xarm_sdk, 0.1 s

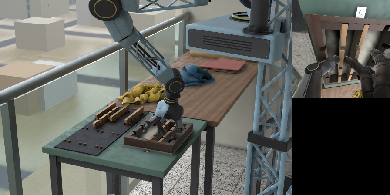R 462 -76 41, 23 -21 -95, 95 28 17, 10, tips 0 -18 175, 30 95 176, 0 16 178, -30 95 176. Camera -656 1460 856, 59 -74 -32, -78 -63 0
arm.set_servo_cartesian([462.4, -76.3, 40.7, 169.7, 15.1, 103.5])
arm.set_gripper_position(58)
arm.move_thumb(0.0, -17.7, 175.4)
arm.move_index(30.3, 94.7, 176.0)
arm.move_middle(0.0, 16.0, 177.7)
arm.move_ring(-30.3, 94.8, 176.4)

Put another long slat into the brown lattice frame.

arm.set_servo_cartesian([462.5, -76.1, 51.0, 169.7, 15.1, 103.5])
arm.set_gripper_position(68)
arm.move_thumb(0.0, -19.5, 174.9)
arm.move_index(30.3, 94.5, 175.9)
arm.move_middle(0.0, 17.0, 177.2)
